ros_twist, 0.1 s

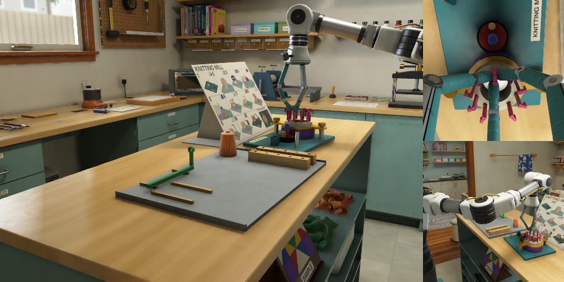R 534 -520 122, 1 2 -100, 67 -74 0, 3, tips 0 -6 199, 8 5 199, -8 5 199. Camera 278 780 311, 39 -89 -23, -92 -39 -1

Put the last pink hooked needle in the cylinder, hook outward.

twist: {linear: {x: -0.001, y: 0.003, z: -0.023}, angular: {x: 0.00, y: 0.01, z: -0.04}}
gripper: {position: 0.000}
thumb: {thumb_x: 0.000, thumb_y: -0.008, thumb_z: 0.010}
index: {index_x: 0.000, index_y: 0.000, index_z: 0.000}
middle: {middle_x: 0.000, middle_y: 0.000, middle_z: 0.000}
